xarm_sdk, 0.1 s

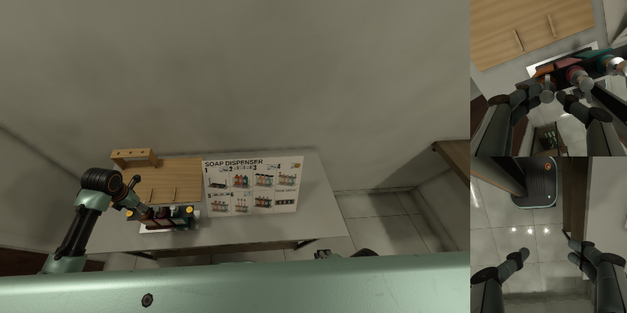R 129 -303 958, 0 0 -100, 100 0 0, 60, tips 0 -39 145, 12 38 146, -12 38 146. L 363 345 1003, 0 0 -100, -38 -92 0, 22, tips 0 20 145, 12 -19 147, -12 -19 147. Base. Camera 122 -3 1685, 56 -3 -83, -5 -100 0
right.set_servo_cartesian([128.9, -303.0, 958.0, 179.9, 0.2, 90.0])
right.set_gripper_position(401)
right.move_thumb(0.0, -38.7, 145.4)
right.move_index(11.5, 37.9, 146.4)
right.move_middle(-11.5, 37.9, 146.4)
left.set_servo_cartesian([363.1, 345.3, 1002.8, -179.9, -0.2, -22.4])
left.set_gripper_position(149)
left.move_thumb(0.0, 20.4, 145.2)
left.move_index(11.5, -18.9, 146.6)
left.move_middle(-11.5, -18.9, 146.8)
base.move(0.0, 0.0, 0.0)

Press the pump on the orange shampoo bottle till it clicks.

right.set_gripper_position(405)
right.move_thumb(0.0, -39.0, 145.4)
right.move_index(11.5, 39.0, 146.6)
right.move_middle(-11.5, 39.0, 146.6)
left.set_gripper_position(95)
left.move_thumb(0.0, 16.3, 145.2)
left.move_index(11.5, -13.8, 146.6)
left.move_middle(-11.5, -13.9, 146.8)
base.move(0.0, -0.1, 0.0)
